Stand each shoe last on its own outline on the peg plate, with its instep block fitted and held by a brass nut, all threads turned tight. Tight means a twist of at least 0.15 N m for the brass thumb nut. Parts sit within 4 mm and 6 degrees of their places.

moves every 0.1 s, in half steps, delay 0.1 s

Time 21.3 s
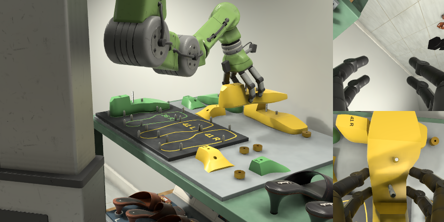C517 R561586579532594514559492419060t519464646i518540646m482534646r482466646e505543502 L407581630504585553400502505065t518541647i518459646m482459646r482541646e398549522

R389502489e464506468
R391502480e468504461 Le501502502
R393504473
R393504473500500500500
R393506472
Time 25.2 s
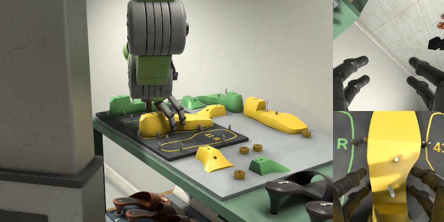C517 R503606570534593516559492420070t519458646i518544647m482542647r482458647e492551484 L407581630504585553400502505065t518541647i518459646m482459646r482541646e398548522

R509450504502504501500
R536442517512518507500
R565448532522532511500
R584464543527540513500
R592482547530544517500t500497501i500502500m500503500r500497500
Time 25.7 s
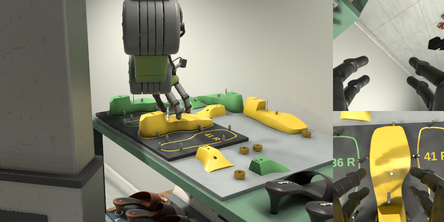C517 R510595574532593520549502413069t519458646i518543647m482542647r482458647e493549486 L407581630504585553400502505065t518541647i518459646m482459646r482541646e398548522

R596492546528546517500t500496501i500503500m500504500r500496500
R600494545524548518500t500497500
R601494543520552519500i500502500
R600492539515556519500
R601492534509558518500
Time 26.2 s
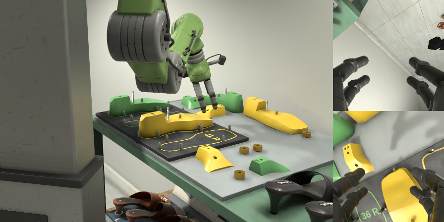C517 R536592587527592528505528404075t519454647i518545647m482546647r482454647e498551497 L407581630504585553400502505065t518541647i518459646m482459646r482541646e398548522

R603492534505560519500
R602492532500564516500
R604492530497566513500
R604492525492570510500
R601492522488570508500
